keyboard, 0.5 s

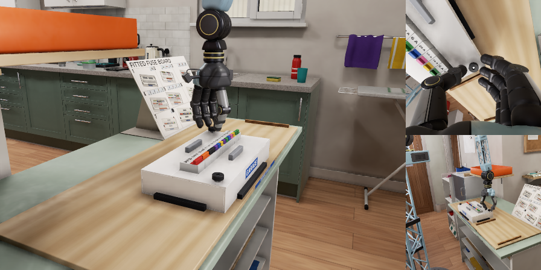R 35 246 969, 1 100 0, -50 1 86, 28, tips 0 -27 176, 30 24 178, 0 25 178, -30 24 178. Camera 352, 1 29 96, 100 -2 0

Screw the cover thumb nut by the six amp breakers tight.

> w2 q60 x1
